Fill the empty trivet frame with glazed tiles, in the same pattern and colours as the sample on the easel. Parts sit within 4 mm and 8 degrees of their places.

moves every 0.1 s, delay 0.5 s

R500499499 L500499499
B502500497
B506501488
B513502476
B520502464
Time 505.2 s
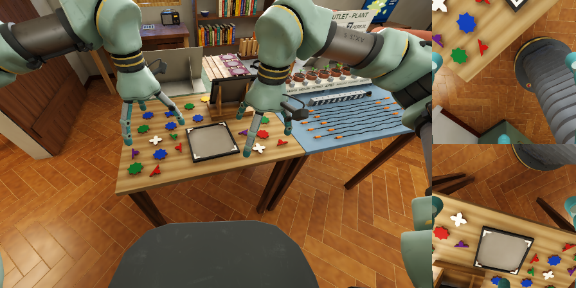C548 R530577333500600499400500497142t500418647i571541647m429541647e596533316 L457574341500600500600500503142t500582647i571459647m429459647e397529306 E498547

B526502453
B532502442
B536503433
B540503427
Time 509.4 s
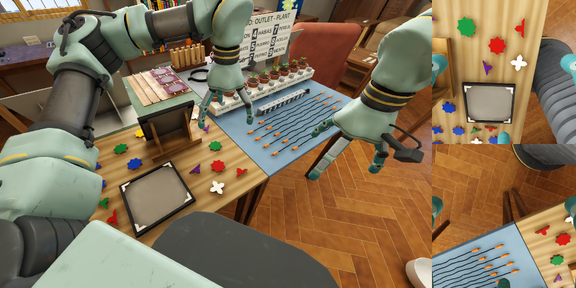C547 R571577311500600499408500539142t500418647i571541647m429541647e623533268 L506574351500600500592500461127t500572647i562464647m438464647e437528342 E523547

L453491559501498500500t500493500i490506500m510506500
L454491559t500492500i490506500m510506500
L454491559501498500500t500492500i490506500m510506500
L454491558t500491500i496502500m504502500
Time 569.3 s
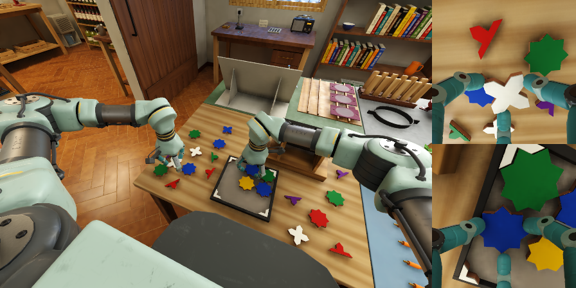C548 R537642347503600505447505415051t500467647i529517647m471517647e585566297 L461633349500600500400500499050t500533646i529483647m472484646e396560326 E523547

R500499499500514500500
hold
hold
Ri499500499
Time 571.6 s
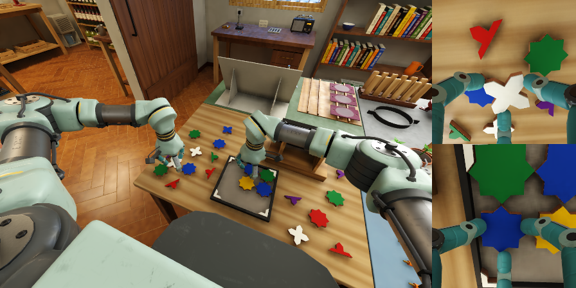C547 R536642348505600503419506441045t500469646i527515646m475515646e582568297 L461633349500600500400500499050t500533646i529483647m472484646e396560326 E523547

Rt500499500m498501500
Rm498501500
hold
R500500498500498501500
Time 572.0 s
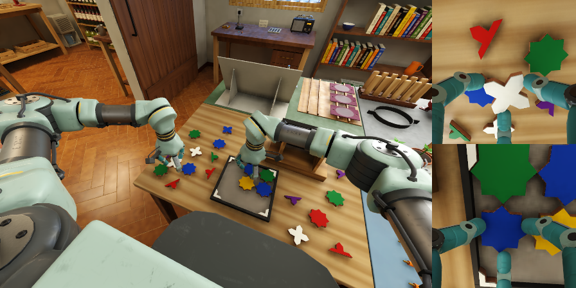C547 R536642348505600503422506438046t500468646i527516646m474515646e583568297 L461633349500600500400500499050t500533646i529483647m472484646e396560326 E523547

R500500498500497501500t500498501
R500499498500496501500
R499499498500496500500
R499500498500496500500
Lm509504497
hold
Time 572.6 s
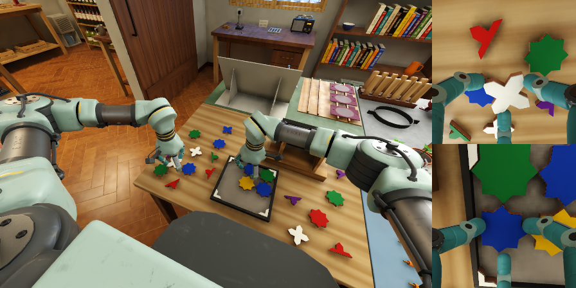C548 R536642348505600504423506437049t500468646i528516646m472517646e583568297 L461633349500600500400500499050t500533646i529483647m472484646e396560326 E523547

hold
R501496498500501500500t500495500i504502500m496502500
R501493498500503501500t500494500i505503500
R503492499500509501500t500493500i504502500m496502500
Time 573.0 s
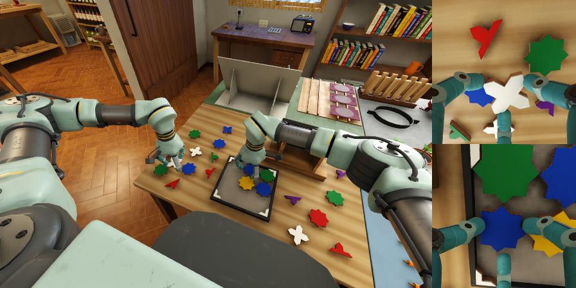C547 R536642347505600504425506434050t500467647i528516646m472517646e583567297 L461633349500600500400500499050t500533646i529483647m472484646e396560326 E523547

R505493500500515501500t500498500
R507496501500520501500t500501500
R508498501500522501500
R507499501500522501500
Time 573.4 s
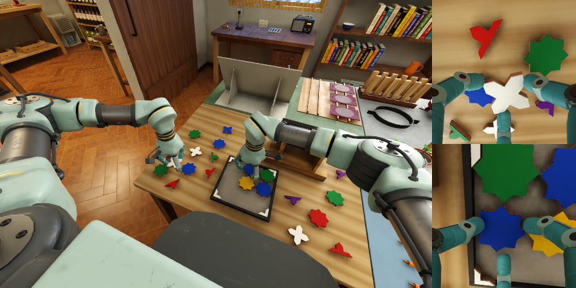C548 R536641347505600504425506434056t500463647i531518646m469518647e583567297 L461633349500600500400500499050t500533646i529483647m472484646e396560326 E523547

R507500501500521500500
R505502501500515500500
R503504500
R501505499499503500500
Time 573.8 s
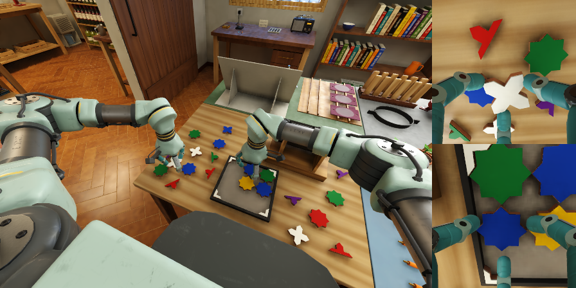C548 R537640348504600503414505449060t500461647i532519646m467519647e584567297 L461633349500600500400500499050t500533646i529483647m472484646e396560326 E523547

R500504498
hold
hold
R500500499
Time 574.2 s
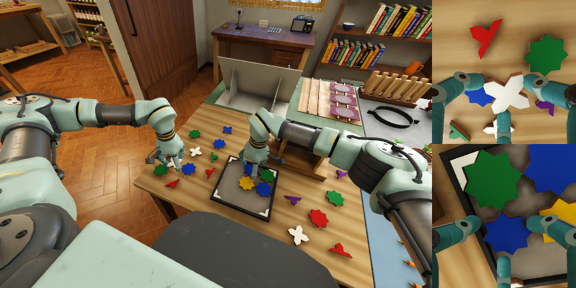C548 R539641348504600502406505466060t500462647i532519646m467519647e584569296 L461633349500600500400500499050t500533646i529483647m472484646e396560326 E523547

hold
hold
hold
Rt500505500i496498500m504498500
R501499499
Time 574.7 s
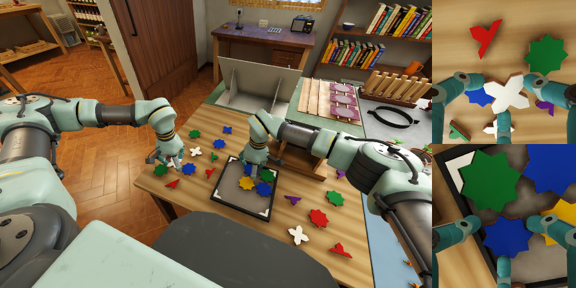C547 R539642348505600501406505467060t500462647i532519646m467519647e584569297 L461633349500600500400500499050t500533646i529483647m472484646e396560326 E523547

Rt500505500i496498500m504498500
R500499498t500506500i496498500m504497500
Rt500505500i501500500m501500500
Rt500505500i501500500m500500499
Rt500503499i496498499m504498499
Rt500505498i491495498m509495498
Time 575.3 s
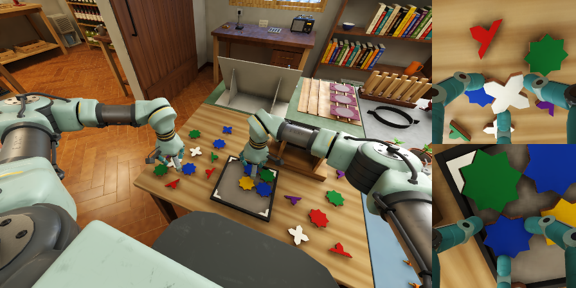C548 R539642348505600501406505467053t500465647i530517647m470517647e583569297 L461633349500600500400500499050t500533646i529483647m472484646e396560326 E523547

hold
Rt500505498i491496498
Ri493496498
hold
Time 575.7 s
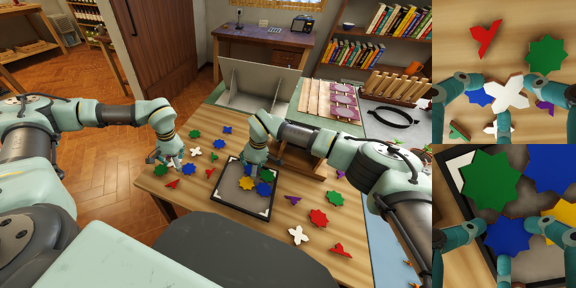C548 R539642348505600501406505466049t500469647i529517646m471517646e584569297 L461633349500600500400500499050t500533646i529483647m472484646e396560326 E523547

R501500499500498500500
R501500499500496500500m507497498
R501500499501495500500
R501500499501496500500
Rt500502500
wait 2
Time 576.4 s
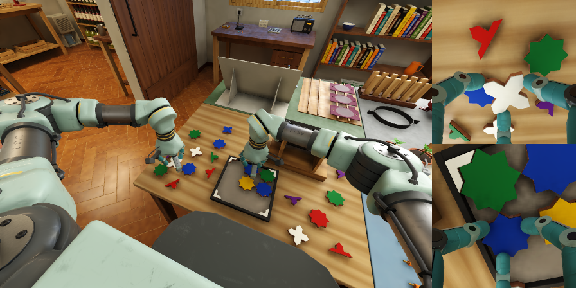C547 R539642348504600501406504466044t500473645i527515646m472515647e584569297 L461633349500600500400500499050t500533646i529483647m472484646e396560326 E523547

R501499499t500501500i497499499m503499499
R501498499t500500499i500499500m499500500
R501497499t500498500i501501500m498501500 L505499498500501500500
R501495499t500497500i502501500m497502500 L511499497500503500500
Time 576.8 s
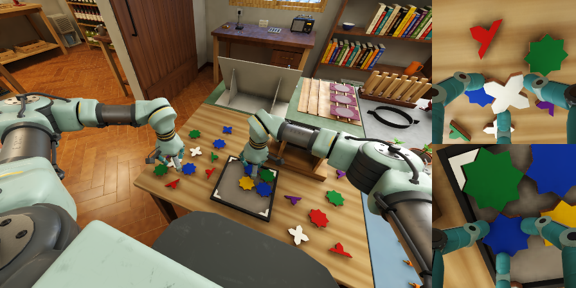C547 R539642348504600502408505462043t500473645i527515646m473514646e584569297 L461633349500600500400500499050t500533646i529483647m472484646e396560326 E523547

R501493499t500495500i503502500m496502500 L527499494500509500500
R501492498500499501500t500491501i507504500m493504500 L544499492500515500500
R503491495499498501500t500489501i507505500m494505500 L563499489500521500500
R509490490499494501500t500491501 L576500487500525500500
R521487480499485501500 L583501485500527500500
R534486469499474501500m499501500 L586501485501528500500e584502532
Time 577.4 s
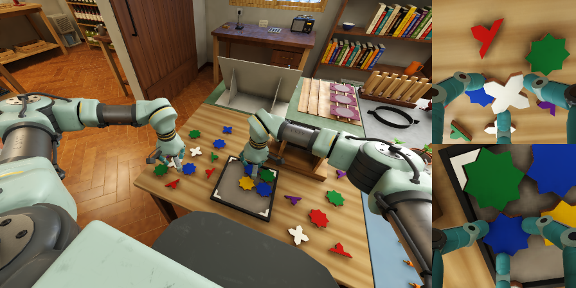C548 R539641348505600502408505462047t500471645i529516646m471515646e584568297 L463633349500600500400500501050t500533646i529483647m472484646e398560327 E523547

R549487457499463501500t500499500 L586501485501528500500e587500526
R560490448499455501500 L587500484501529500500e588501519
R568494444498451500500 L586501484500529500500e588501512
R571496445498450500500 L585502484500528500500e586502505
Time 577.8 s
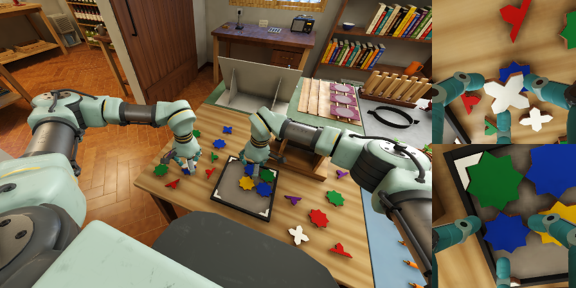C548 R540639347504600501409504459065t500460646i536520646m465520646e588566295 L482634346500600500403500524050t500533646i529483647m472484646e417563338 E523547

R574498450498449500500 L579504486500526500500m509506497
R577498456498449500500 L570505487500523499500
R581500466498449500500 L554506490501518499500
R582502477499449500500 L537507493501513499500
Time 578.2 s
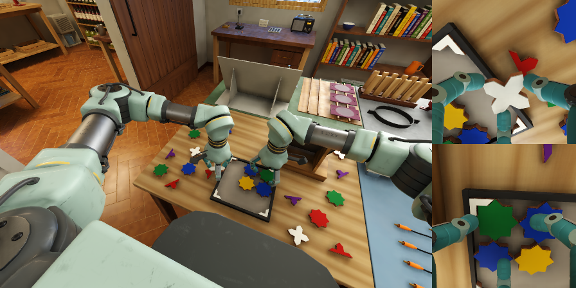C548 R555635334502600502433503426067t500459646i536521646m464521646e608561284 L509634341500600500415500553050t500533646i529483647m472484646e444563345 E523547

R577506493499452501500 L519505496
R569510505499456501500
R552513512499466500500 L501500499
R535514512500476499500
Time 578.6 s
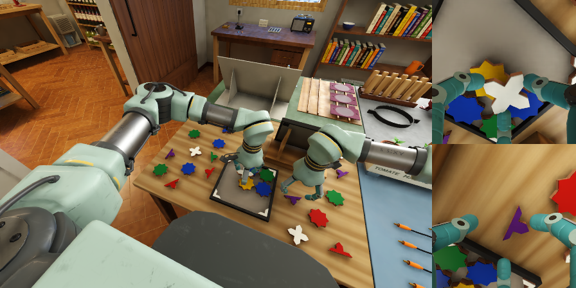C547 R579635318501600501483501402067t500459646i536521646m464521646e626554266 L534636337499600500433500575050t500533646i529483647m472484646e468563344 E523547

R518510508500486499500
R507505504
hold
hold
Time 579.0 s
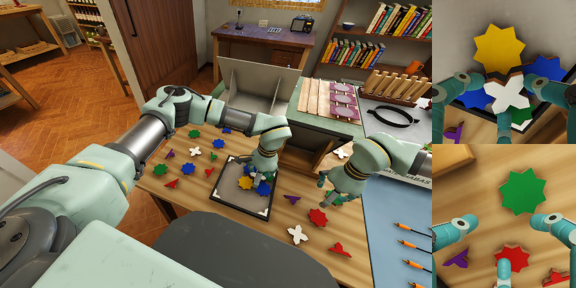C547 R603637316499600500534500406067t500459646i536521646m464521646e632552257 L541638336500600501440499580050t500533646i529483647m472484646e472564344 E523547

hold
hold
hold
R498498500 L498499500
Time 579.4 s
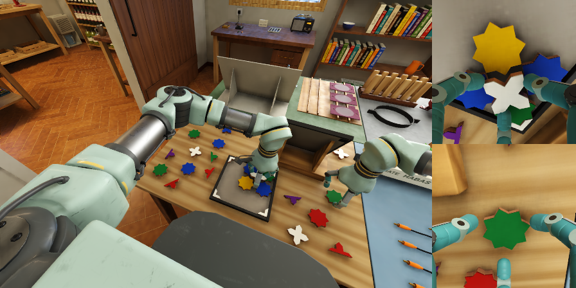C547 R610641319500600500549500413067t500459646i536521646m464521646e631554257 L541638336500600501440500580050t500533646i529483647m472484646e473564343 E523547

R497498500 L497499500
hold
L497499500
hold
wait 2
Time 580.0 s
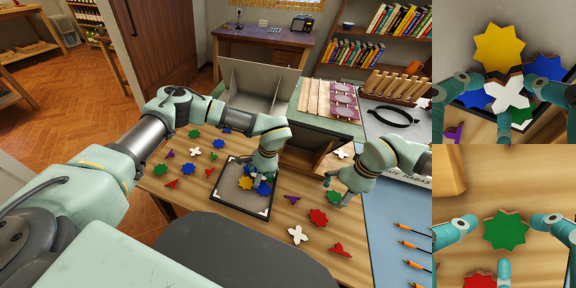C547 R610641319500600500549500413067t500459646i536521646m464521646e631554258 L541638336500600501440500580050t500533646i529483647m472484646e473564343 E523547

R499506500t500504500i496498500m504498500 L498501499
R499511500 L498504500500501500500
R499512500t500504500m504498500 L498506500
R499507500t500504500i496498500m504498500 L499505500
R499502500t500504500i496498500m504498500 L499503499
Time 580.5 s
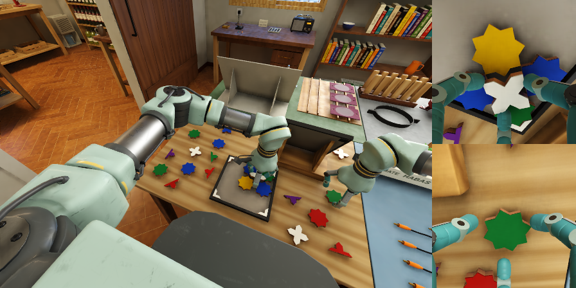C547 R610641319500600500549500413067t500459646i536521646m464521646e631554258 L541638336500600501440500580050t500533646i529483647m472484646e472564343 E523547

Rt500504500i496498500m504498500 L499502499
Rt500504500i496498500m504498500 Lm509504498
Rt500501500i499499500m501499500
Rt500503499i495497498m505497498
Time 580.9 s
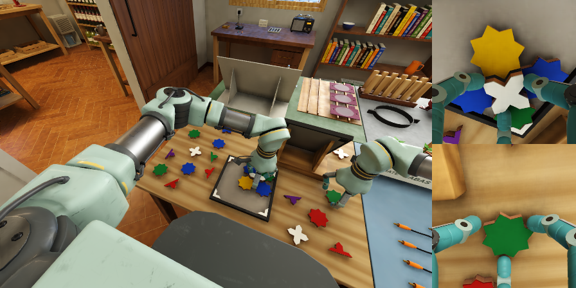C547 R610644319500600500549500413058t500463646i532519646m468519646e631556258 L541640336500600500441500581050t500533646i529483647m472484646e472565343 E523547

Rt500507498i491494497m510494497
Rt500509497i489494496m512493496
Rm511494497
R497493498500501500500t500508498 Lt500496499i494504498m505503499
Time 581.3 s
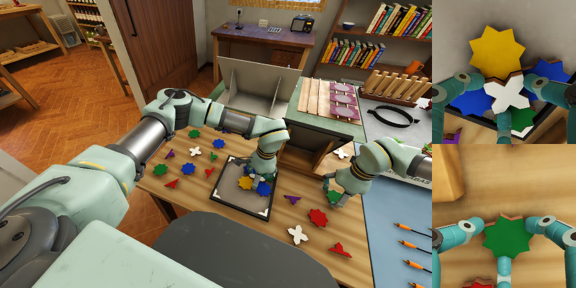C547 R610644319500600500549500413053t500466647i530517647m470517647e631556259 L541640336500600500441500581050t500533646i529483646m472484647e472566343 E523547

R495485495500503500500 Lt500499500i499500500m500500501
R487476488500506500500 Lt500502500i501499500m499499500
R475472480500510500500 Lt500503500i502499500m497498500
R458474474500511500500 Lt500504500i503498500m496498500
R443480474500510500500 Lt500507500i506497500m492495500
R430487478500507500500 L497496501t500505500i505497500m491495500
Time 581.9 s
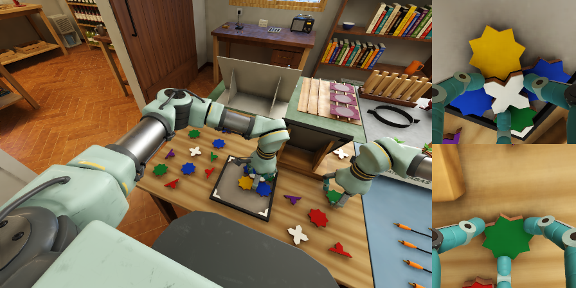C547 R609643319500600500548500412051t500467646i529517646m471517646e631555258 L541640336500600500441500581051t500534646i530483647m472484647e472566343 E523547

R423492485 L495491504t500504500m492495500
R421496491 L488487513500499500500m496498500
R420497497500499500500 L480484525m500500499
R420499501500498500500 L469486540500498500500m502501500
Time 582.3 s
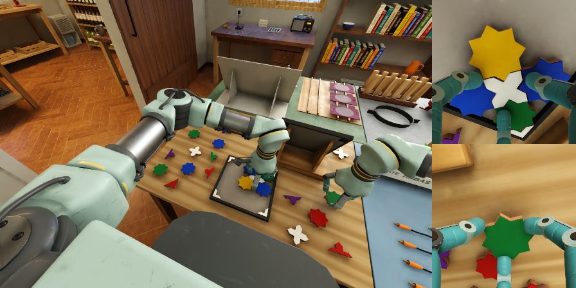C547 R599636312500600500538500408051t500467646i529517646m471517646e632551256 L541640336500600501441500581059t500538647i533481647m469482647e472566343 E523547

R419500504 L460489552500498500500
R422503505500498501500 L454493559499497500500
R429505506 L451495563
R442506506 L450498564500497500500
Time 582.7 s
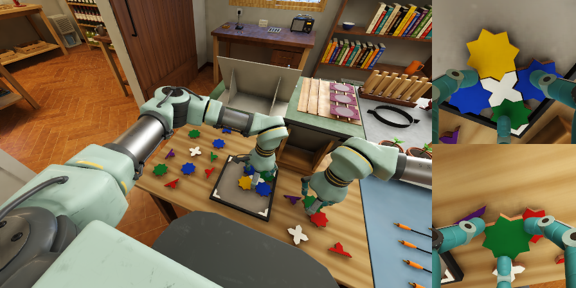C547 R575634309500600500536500407051t500467646i529517646m471517646e626552267 L538638339500600500440500580069t500542646i536479647m462478647e469564344 E523547

R458507504 L450500564
R474506502 L453504561501497500500
L457507556
R495501499 L465511545
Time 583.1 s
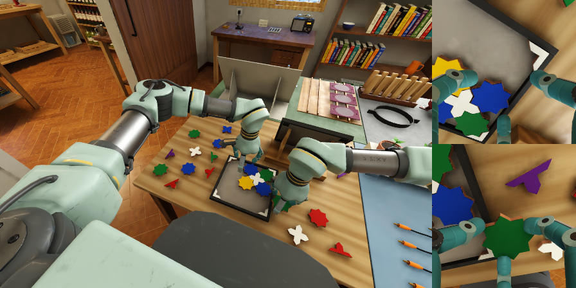C548 R550635311500600500538500407051t500467646i529517646m471517646e611556282 L526635357500600500438500579068t500542646i536479647m464479647e458560346 E523547

L474514533500499500500
L484513520501499500500
hold
hold
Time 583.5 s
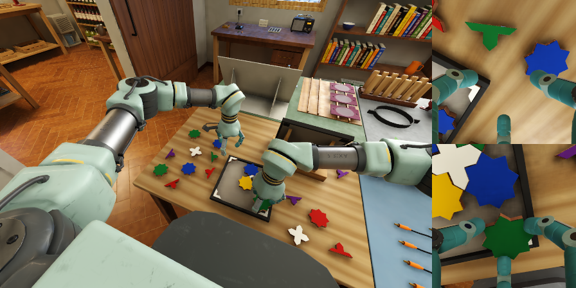C548 R539637312500600500538500407051t500467646i529517646m471517646e603559288 L511636377500600500436500577068t500542646i536479647m464479647e450560346 E523547

hold
L500498499
hold
hold
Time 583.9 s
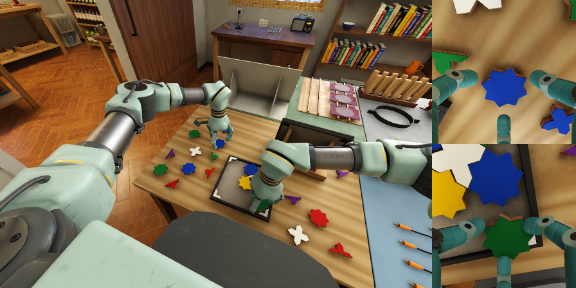C548 R539638312500600500538500407051t500467646i529517646m471517646e602559288 L504641386500600499435501576068t500542646i536479647m464479647e449563345 E523547

hold
R502499499 L501498498
R503499498 L502498497
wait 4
R500501499 L502505500t500495500i496503500m504503500
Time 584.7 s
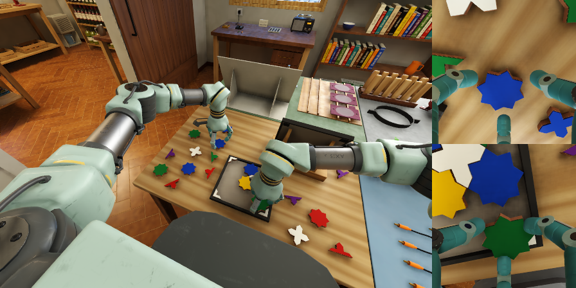C548 R539638312500600500538500407051t500467646i529517646m471517646e602559288 L503641387500600500435500576068t500542646i536479647m464479647e449563345 E523547

R501504499 L503511501
R501505499 L503512500t500495500i496503500m504503500
R501504499 L502507500t500495500i495503500m504502500
R500504499 Lt500495500i495502500m505502500
R500504499 Lt500495500i495502500m505502500
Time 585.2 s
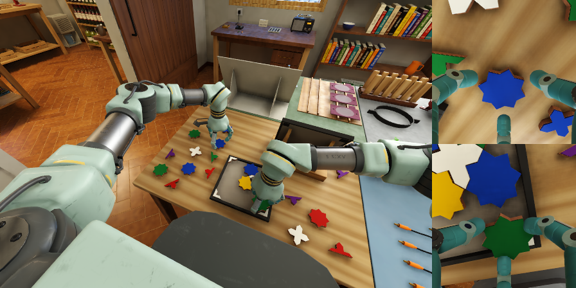C548 R539638312500600500538500407051t500467646i529517646m471517646e603559288 L504641387500600500435500576068t500542646i536479647m464479647e449563345 E523547

L500499498t500501500i499500500m504502500
R500501499 Lt500498499i497502499m503502499
Lt500494499i492505498m507504498
Lt500490497i488507496m511506496
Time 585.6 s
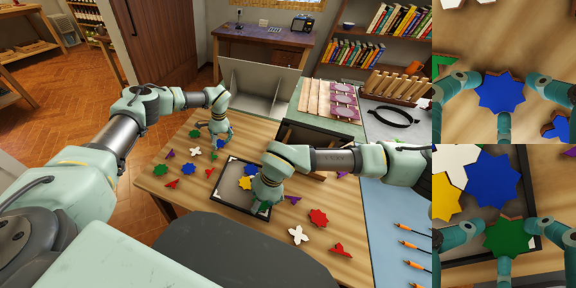C548 R539639312500600500538500407051t500467646i529517646m471517646e603561288 L505645387500600500435500576056t500535647i531482647m468482647e451565345 E523547

Lt500490497i488507496
hold
hold
Rt500506498i492496498m508495497 L501489495
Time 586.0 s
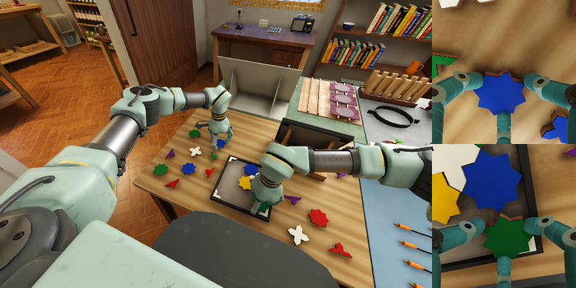C548 R539641312500600500538500407051t500467646i529517646m471517646e602561288 L505645387500600500435500576052t500534646i530483647m471483647e451565345 E523547

Rt500502499i497499499m503498499 L502480491500501500500
Rt500499500i501500500m499500500 L505473480500504500500
Rt500498500i502501500m498501500 L507473468500506500500
Rt500497500i502501500m498502500 L510478455500509500500
R501498498 L511484446500510500500
R504493497i501501500m498501500 L513491441499511501500
